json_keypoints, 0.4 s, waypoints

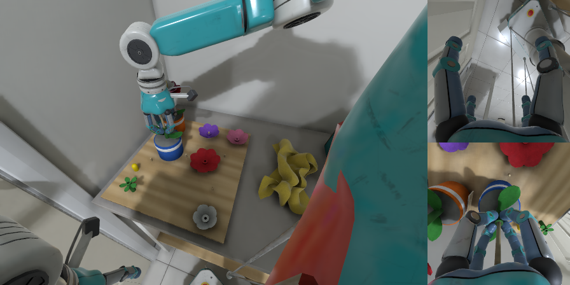R 473 -225 118, 3 0 -100, 0 100 0, 9, tips 0 -11 123, 11 0 122, 0 12 122, -11 0 122. L 248 83 73, -3 18 -98, 8 -98 -18, 126, tips 0 73 123, 73 0 123, 0 -73 123, -73 0 123. Base. Head -48 46. Camera 130 -59 427, 47 -51 -72, -74 -67 0
{"right": {"points": [470.2, -224.4, 238.0, 473.5, -239.0, 118.1, 473.5, -210.2, 118.0], "thumb": [0.0, -10.5, 122.7], "index": [11.4, 0.0, 122.4], "middle": [0.0, 11.7, 122.5], "ring": [-11.2, 0.0, 122.5]}, "left": {"points": [251.7, 61.7, 191.2, 253.2, 11.9, 59.9, 242.0, 155.1, 86.8], "thumb": [0.0, 72.7, 123.1], "index": [72.8, 0.0, 123.1], "middle": [0.0, -72.8, 123.1], "ring": [-72.8, 0.0, 123.1]}, "base": [0.0, 0.0, 0.000], "head": [-0.830, 0.807]}

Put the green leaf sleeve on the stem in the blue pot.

{"right": {"points": [470.7, -224.2, 238.5, 473.6, -242.7, 118.6, 473.6, -206.0, 118.5], "thumb": [0.0, -15.0, 123.0], "index": [15.8, 0.0, 122.8], "middle": [0.0, 16.0, 122.8], "ring": [-16.0, 0.0, 122.8]}, "left": {"points": [251.1, 61.8, 191.4, 252.9, 12.2, 59.9, 241.2, 155.3, 87.0]}, "base": [0.1, 0.0, 0.000]}
